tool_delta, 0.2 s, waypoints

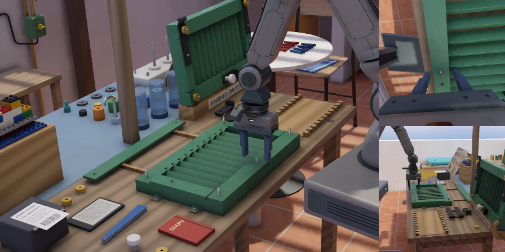R 134 757 1521, 0 100 0, -83 0 56, 58. Base. Camera 1608, -2 40 92, 100 6 0

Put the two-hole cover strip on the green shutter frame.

R511535479498500501500
